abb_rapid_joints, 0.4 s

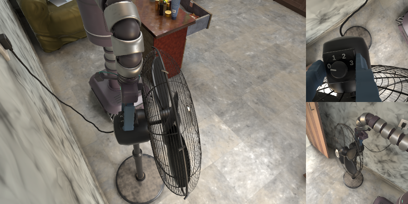R joints 33 31 -11 -3 -9 33 -77, 711 -243 880, -4 -12 -99, -92 40 -1, 72. Torso joints 234. Camera 1124 -399 1540, -48 33 -81, 55 84 1
MoveAbsJ [32.5,31.0,-11.5,-2.6,-8.7,32.8,-77.2], vmax, fine, tool0;
g_MoveTo 71.6;
Set_torso [234.0];

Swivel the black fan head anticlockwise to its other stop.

MoveAbsJ [33.6,30.7,-12.0,-1.9,-8.5,32.0,-84.2], vmax, fine, tool0;
g_MoveTo 60.0;
